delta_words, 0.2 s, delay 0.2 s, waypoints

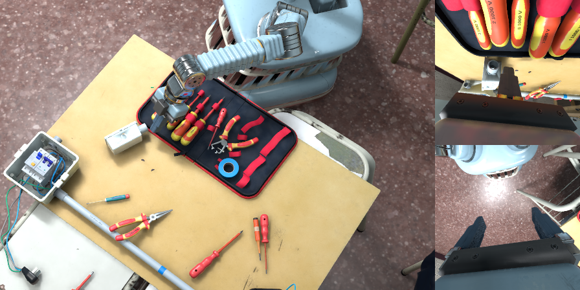R -21 1563 1310, 0 100 0, 25 0 -97, 94. L -152 1684 751, -44 82 -36, 63 0 -78, 0. Camera 2510, 1 92 38, 100 -1 0

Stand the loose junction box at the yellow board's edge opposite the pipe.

R right 0 tipaway 0 L left 39 down 17 near 16 cw 8 tipleft 1
